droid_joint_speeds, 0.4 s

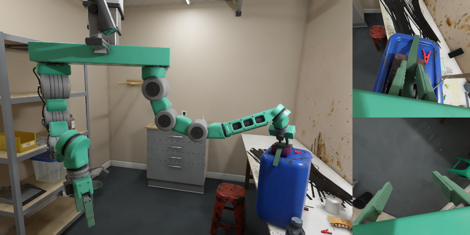R joints -27 -14 46 80 131 139 -147, 401 -11 287, 2 10 -99, 85 53 7, 104. L joints 72 21 39 51 109 104 22, 66 916 423, -48 52 -71, 74 67 0, 23. Torso joints 499. Base. Camera 1080 198 742, -98 13 -18, 13 99 3

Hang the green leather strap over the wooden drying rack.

[0.00, 0.00, 0.00, 0.00, 0.00, 0.00, 0.00, 0.00, 0.00, 0.03, 0.04, -0.01, -0.03, 0.06, -0.07, 0.83, 0.000, 0.000, 0.000, 0.000]
